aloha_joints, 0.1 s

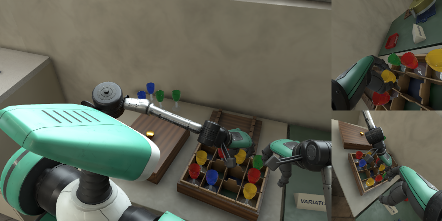R joints 130 93 -81 118 114 -84 -12, 434 -324 244, 0 0 -100, 73 68 0, 53, tips 15 13 124, 24 80 125, 7 81 125, -10 41 66, -21 39 59. L joints 117 1 -99 87 58 -57 59, 564 -201 97, 22 -1 -98, -76 62 -18, 31, tips 15 -23 124, 24 -68 125, 6 -71 125, -10 -43 56, -22 -41 51. Torso joints 150. Base. Camera -97 -338 880, 62 41 -66, 53 -85 -4
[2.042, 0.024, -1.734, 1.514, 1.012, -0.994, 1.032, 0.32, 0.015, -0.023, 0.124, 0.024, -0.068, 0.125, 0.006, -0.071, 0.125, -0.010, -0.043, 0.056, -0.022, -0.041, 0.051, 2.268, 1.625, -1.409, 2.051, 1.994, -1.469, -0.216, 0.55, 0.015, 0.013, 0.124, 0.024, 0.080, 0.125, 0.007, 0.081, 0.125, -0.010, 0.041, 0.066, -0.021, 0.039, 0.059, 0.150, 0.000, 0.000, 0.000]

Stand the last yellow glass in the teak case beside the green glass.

[2.044, 0.016, -1.730, 1.503, 1.020, -0.996, 1.025, 0.17, 0.015, -0.035, 0.121, 0.023, -0.062, 0.124, 0.006, -0.065, 0.123, -0.010, -0.043, 0.056, -0.021, -0.041, 0.051, 2.269, 1.625, -1.408, 2.051, 1.994, -1.470, -0.217, 0.55, 0.015, 0.013, 0.124, 0.024, 0.081, 0.125, 0.007, 0.081, 0.125, -0.010, 0.041, 0.066, -0.021, 0.039, 0.060, 0.150, 0.000, 0.000, 0.000]
